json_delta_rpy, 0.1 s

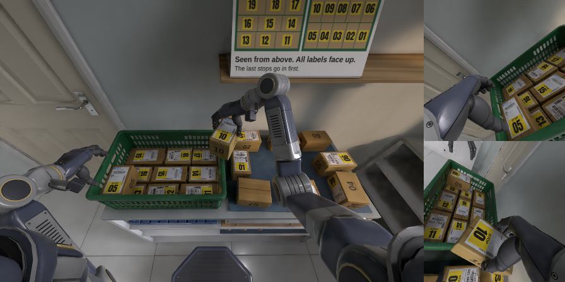R 536 -58 308, 0 0 -100, 42 91 0, 79, tips 15 1 125, 21 95 126, 4 95 125, -12 95 121, -27 92 108. L 382 381 280, 25 0 -97, -97 0 -25, 86, tips 15 3 125, 21 -98 125, 4 -97 125, -13 -98 122, -27 -97 106. Base. Head 0 50. Camera 111 1 748, 64 0 -77, 0 -100 0

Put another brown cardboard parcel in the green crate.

{"right": {"position": {"x": -0.2, "y": -1.8, "z": 0.0}, "rotation": {"roll": 0.2, "pitch": 0.0, "yaw": 0.0}, "grip": 0.67, "thumb": {"thumb_x": -1.3, "thumb_y": 0.0, "thumb_z": 0.0}}, "left": {"position": {"x": -0.2, "y": -1.8, "z": 0.7}}, "base": {"forward": 1.2, "left": 7.3, "turn_left": 1.2}}
